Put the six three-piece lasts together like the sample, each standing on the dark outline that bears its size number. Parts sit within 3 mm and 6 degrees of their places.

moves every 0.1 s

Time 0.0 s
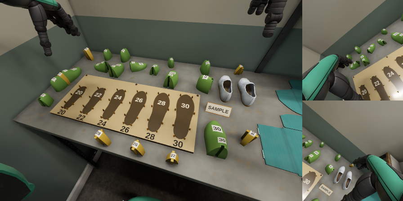C549 R556523323500600500527500596096t515488623i521606624m504606625r487607622l472604602e610508249 L436538342500600499473499404096t515512623i521394624m504394625r487393622l472396602e383541270 E516539

hold
Lm500502500
Li498500500m500519499r500511501l500502501
Li496500500m500544485r500542494l502524507
Li495500500m501556462r502564467l506554496
Lm502542456r503552448l507562468
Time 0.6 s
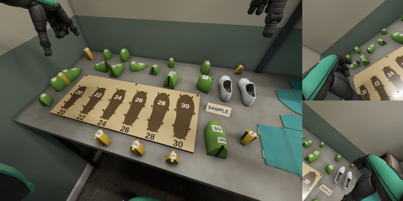C549 R556523323500600500527500596096t515488623i521606624m504606625r487607622l472604602e610508249 L436538342500600499473499404076t515512623i517395624m505447600r488449604l476436606e383541270 E516539

Li498500500m502518468r502524453l504538454
Lm501504487l501512464
Lm501501494l500500484
Lm500500495r500500498l501500495
Rm500498500 Lm500500496r500500499
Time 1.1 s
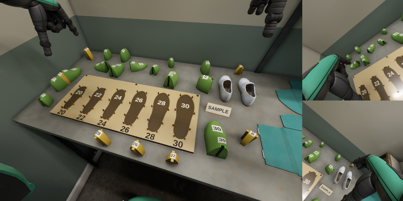C549 R556523323500600500527500596096t515488623i521606624m504606625r487607622l472604602e610508249 L436538342500600499473499404072t515512623i516394624m506456575r490460567l478461561e383541270 E516539

Ri498500500m500481499r500489501l500498501 Ll501500498
Ri496500500m500456485r500458494l502476507 Ll500500499
Ri495500500m502444462r502436467l506446496
Rm502458456r503448447l507438468
Ri498500500m502482468r502476456l504462454
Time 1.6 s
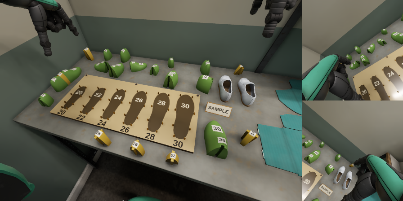C549 R556523323500600500527500596072t515488623i516604624m506545585r490540581l478542587e610508249 L436538342500600499473499404072t515512623i516394624m506456574r490460567l478461560e383541270 E516539

Rm501496486l502488462
Rm500499494l500500484
Rm500500496r500501495l501500495
Rm500500497r500500498 E503509
Rr500500498 E510528
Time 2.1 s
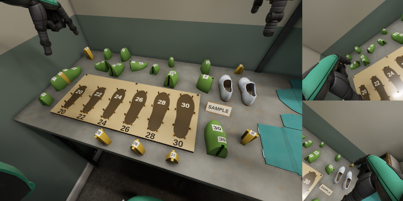C550 R557522323500600500528500596072t515488623i516605624m506544575r490540568l479539560e610508249 L437538342500600499473499404072t515512623i516394624m506456574r490460567l478461560e384541271 E516539

Rr500500498l500500499 E517548
Rr500500498 E519554
E514540
hold
hold
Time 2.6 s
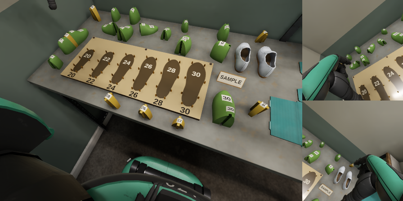C561 R564519323500600500534500594072t515488623i516605624m506544575r490540566l479539559e612504246 L446534351500600499466499406072t515512623i516394624m506456574r490460567l478461560e387537283 E520551

hold
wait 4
R498500500500500501500
R495502499500501504500
R490504499500501509500e503502498
R485506498500502514500e503502496
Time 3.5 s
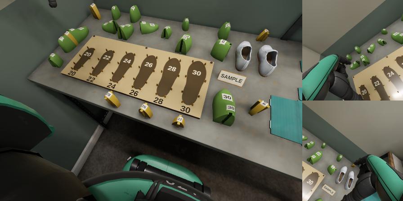C561 R562519323495600500535502594072t515488623i516605624m506544575r490540566l479539559e612504245 L446534351500600499466499406072t515512623i516394624m506456574r490460567l478461560e388537283 E520551

R480507498499504518500e504503496
R474508496498505523500e504505496 L500499499
R468508495496507528500e505506495
R464505493494509533500e506506493
R461502490491511538500e507507491
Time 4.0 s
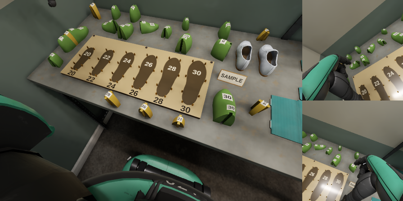C562 R546522321455589498540522589072t515488623i516605624m506544575r490540566l479539559e614506243 L446533351500600499466499406072t515512623i516394624m506456574r490460567l478461560e387537283 E520551

R459498488487513542500e508509490
R457493487483516546500e507510491
R458487487477518550500e507511491
R461481489471520554500e507511490
R467476493464522557500e507512490
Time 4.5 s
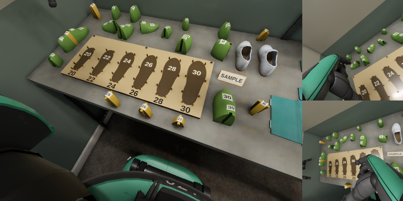C562 R523516315404528501523574563072t515488623i516606624m506544575r490540566l479539559e618511238 L446534351500600499466499406072t515512623i516394624m506456574r490460567l478461560e388537283 E520551

R476473500457524559500e506512491 L500499500
R486474508451525560500e506512491
R499477518447526561500e505513492
R511484527445526560500e504511493
R523494535444526560500e503511495
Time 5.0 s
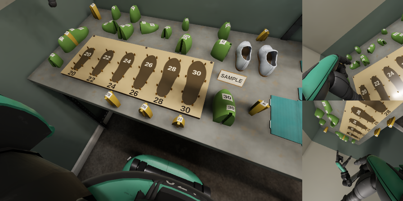C561 R519501323430455555444582495072t515488623i516606624m506544575r490540566l479539559e620516235 L446534351500600499466499406072t515512623i516394624m506456574r490460567l478461560e387537283 E520551

R533504541445527559500
R541516543446528558500
R547525541448529556500
R550534535450531554500
R550541528453532551500
